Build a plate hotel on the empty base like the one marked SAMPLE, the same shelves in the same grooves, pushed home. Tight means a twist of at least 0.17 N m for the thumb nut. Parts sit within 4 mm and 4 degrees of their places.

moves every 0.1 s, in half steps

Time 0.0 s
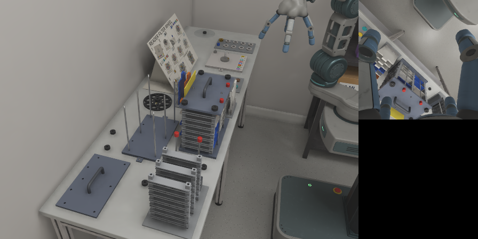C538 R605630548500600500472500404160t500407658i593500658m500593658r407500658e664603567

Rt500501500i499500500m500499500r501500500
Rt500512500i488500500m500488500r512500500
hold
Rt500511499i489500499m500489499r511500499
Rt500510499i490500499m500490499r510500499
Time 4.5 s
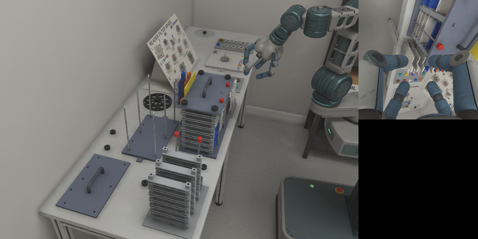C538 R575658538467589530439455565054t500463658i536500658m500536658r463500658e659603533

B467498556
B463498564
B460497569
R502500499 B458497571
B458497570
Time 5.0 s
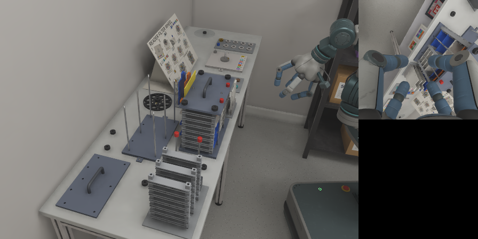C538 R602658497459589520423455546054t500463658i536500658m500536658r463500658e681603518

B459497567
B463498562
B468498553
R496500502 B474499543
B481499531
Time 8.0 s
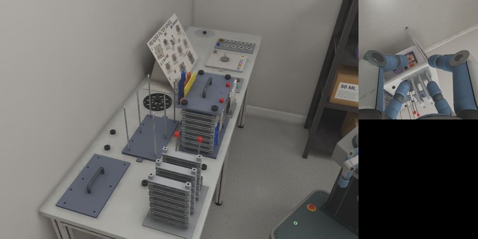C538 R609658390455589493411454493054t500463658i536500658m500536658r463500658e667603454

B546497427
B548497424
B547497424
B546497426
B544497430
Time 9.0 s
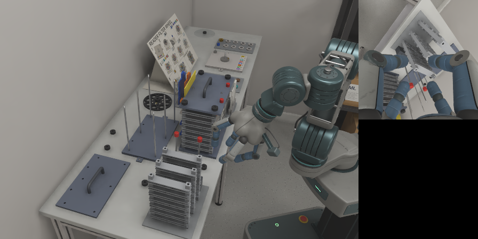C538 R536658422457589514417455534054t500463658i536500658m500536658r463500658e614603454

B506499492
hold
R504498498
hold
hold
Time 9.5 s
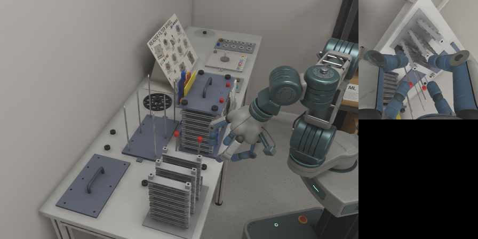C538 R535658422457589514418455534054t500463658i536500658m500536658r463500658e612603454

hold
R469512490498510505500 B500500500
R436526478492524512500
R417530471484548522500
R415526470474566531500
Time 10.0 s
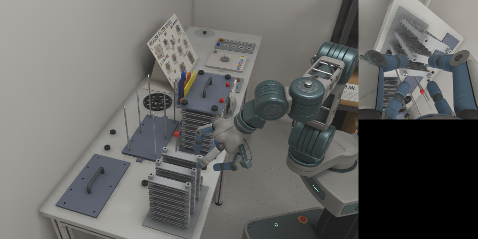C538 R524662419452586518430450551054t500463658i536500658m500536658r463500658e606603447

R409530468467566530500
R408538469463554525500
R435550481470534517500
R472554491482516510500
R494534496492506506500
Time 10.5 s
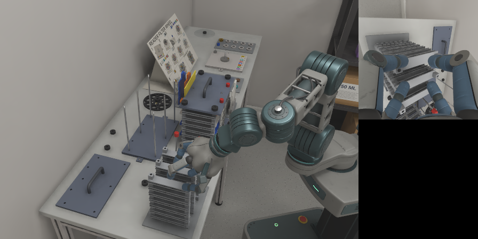C538 R505673413445581520468458585054t500463658i536500658m500536658r463500658e595605438

hold
R500502500
hold
R500502500
R500512500
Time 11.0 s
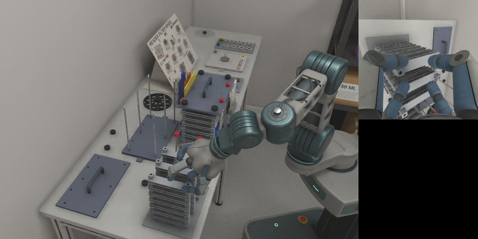C538 R505675413444581519469459586054t500463658i536500658m500536658r463500658e595605439

R503526501
R502534499500498500500
R502536499
R500536500
R500536500
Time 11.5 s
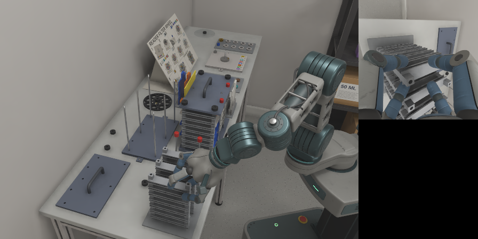C538 R505683413444581519468458585054t500463658i536500658m500536658r463500658e594606438

R500534500
R500528500
R501518502
hold
hold
hold
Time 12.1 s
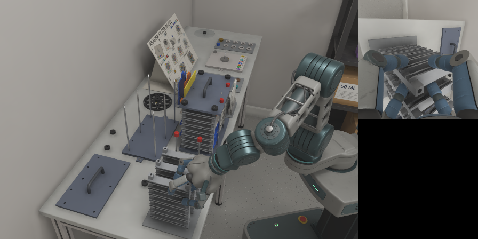C538 R505689413444581519468458585054t500463658i536500658m500536658r463500658e593606437

Rt500505500i495500500m500495500r505500500
hold
Rt500505500i495500500m500495500r505500500
Rt500505500i495500500m500495500r505500500
Rt500505500i495500500m500495500r505500500
Rt500501500i495500500m500495500r505500500
Rt500503498i496500498m500495498r504500498
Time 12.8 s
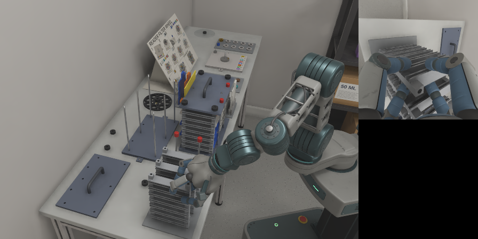C538 R505689413444581519468458585039t500471657i528500657m500529657r471500657e593606437

Rt500510496i487500494m500486494r513500494
Rt500516494i479500490m500478490r522500490
Rt500517493i476500489m500476489r524500489
R502482499m500477489
R502454499r523500489
R493424499501490502500i478500490
R479406498502470504500
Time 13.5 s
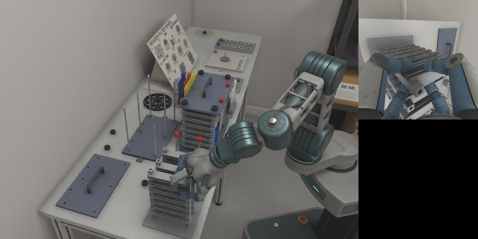C538 R505683413444581518467458585036t500473657i527500657m500528657r472500657e595605439

R464396507497460503500
R453392523491462504500
R451390543481478502500
R455394561474500496500
R459400577470518491500
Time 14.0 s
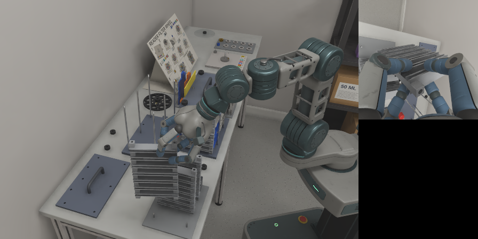C538 R495656418441580496447465577036t500473657i527500657m500528657r472500657e597604454

R462404582469528490500
R465410590472530491500
R466418598476530491500
R466430607486526493500
R466442611497518497500
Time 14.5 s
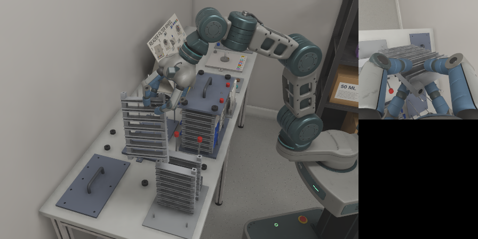C538 R486631445446584491467489594036t500473657i527500657m500528657r472500657e585606464

R467456615506510499500
R471468618516504502500
R472482615525500502500
R474490610530496504500
R477498606533494505500
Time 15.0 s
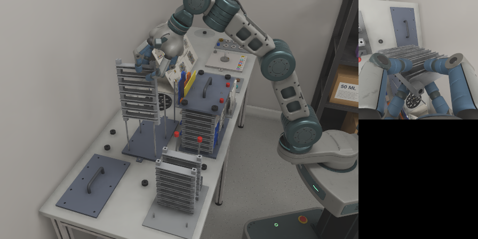C538 R478623475446584506470474592036t500473657i527500657m500528657r472500657e571611466

R479504607532494503500
R485516581525496502500
R493530543
R502524510503500503500
hold
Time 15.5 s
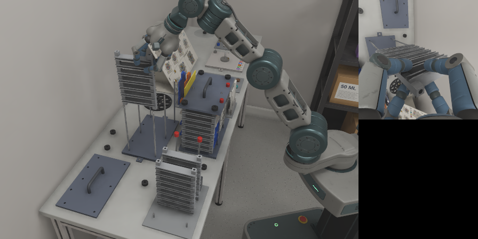C538 R475628493445582517467459585036t500473657i527500657m500528657r472500657e567618466

hold
R498500501
hold
R501500497502500504500
R500502500502502505500
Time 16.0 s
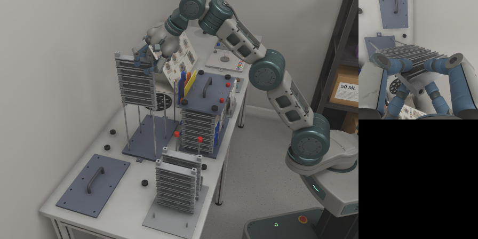C538 R476628493444581518467459585036t500473657i527500657m500528657r472500657e568618465

R502506499502502505500
R502508499502502505500
R503508501t500514494i478500489m499477488
R502508499
R500510500e502508499
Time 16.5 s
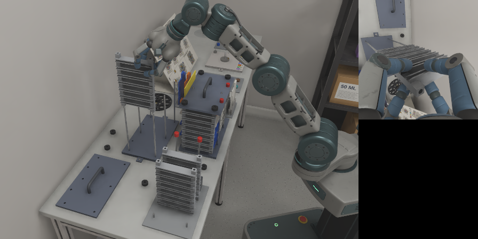C538 R476630493441579520470456585036t500473657i527500657m500527657r472500657e570620461

R501510502
R502508499
R502508499501500502500
R500510500
R501510502
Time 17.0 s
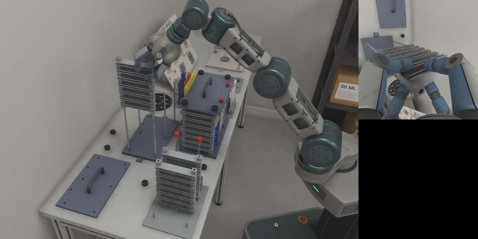C538 R476633493441578520470456585036t500473657i527500657m500527657r472500657e571622460

R501510502
R500498500
hold
R498500501
hold
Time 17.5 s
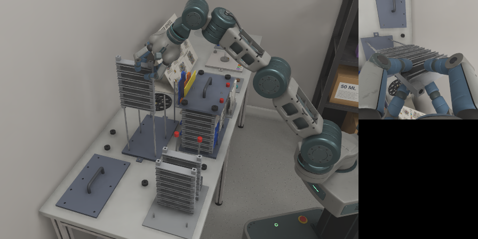C538 R476633493441578520470456585035t500473657i527500657m500527657r473500657e571622460

hold
Rm499477489
hold
R500500496
Rm499477489
R504500498m499477489
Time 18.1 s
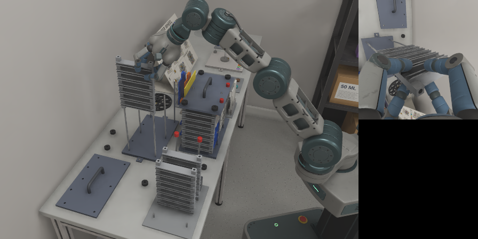C538 R476633492441578520470456585035t500473657i527500657m500527657r472500657e571622460

Rm499477489
R496500500m499477489
R494498501m499477489
R499500503m499477489
Rm499477489
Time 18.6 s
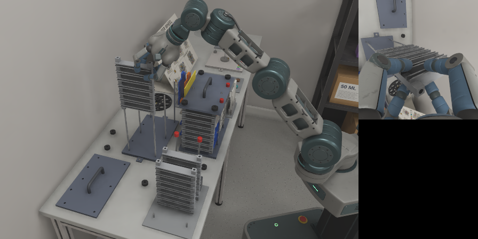C538 R475634493441579520470456585035t500473657i527500657m500527657r472500657e570623460

Ri478499489m499477489r523499489
Ri478499489m499477489r523499489
Ri478499489m499477489r523499489
Ri478499489m499477489r523499489
R502500499i478499489m499477489r523499489
R502504499i478499489m498477489r523499489
Ri478499489m498477489r523499489
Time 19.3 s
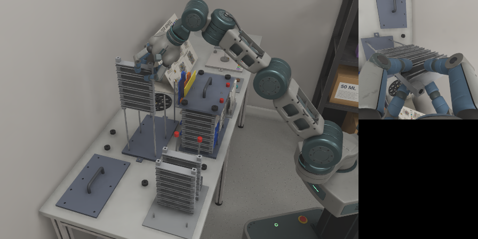C538 R475635492441578520470456585035t500473657i527500657m500527657r473500657e571622459

R501500502i478499489m498477489r523499489
Ri478499489m498477489r523499489
Ri478499489m498477489r523499489
Ri478499489m498477489r523499489
R502510499i478499489m498477489r523499489
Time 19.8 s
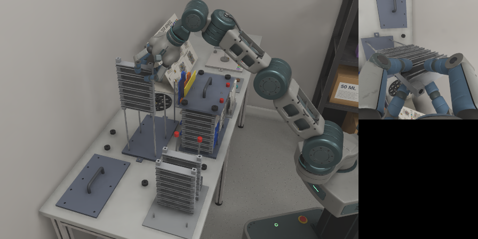C538 R475635493441578520470456585035t500473657i527500657m500527657r473500657e571622459

R500536500i478499489m498477489r523499489
R499564498i478499489m498477489r523499489
R500586500i478499489m498477489r523499489
R502600499i478499489m498477489r523499489
R502604499i478499489m498477489r523499489
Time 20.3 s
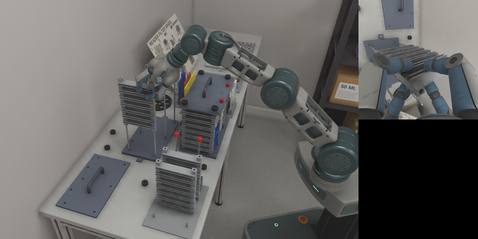C538 R475653493441578520470456585035t500473657i527500657m500527657r473500657e576628455

R502604499i478499489m498477489r523499489
R500606500i478499489m498477489r523499489e515546494
R500602500t500513495i478499489m498477489r523499489
R500592500i478499489m498477489r523499489
R499574498i478499489m498477489r523499489
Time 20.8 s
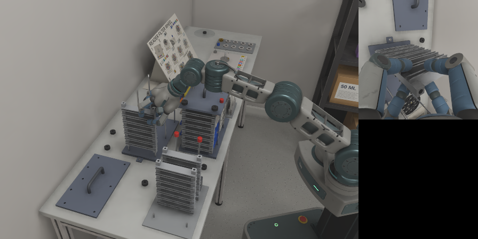C538 R476682493441578520470456585036t500473657i527500657m500527657r473500657e580638452

R499552498i478499489m498477489r523499489
R499530498i478499489m498477489r523499489
Ri478499489m498477489r523499489
Ri478499489m498477489r523499489
Ri478499489m498477489r523499489
Ri478499489m498477489r523499489
R499502498t500508497i487499494m499487494r513499494
Rt500501500i499500500m500499500r501500500
Rt500498500i502500500m500502500r498500500
Rt500496500i504500500m500503500r496500500
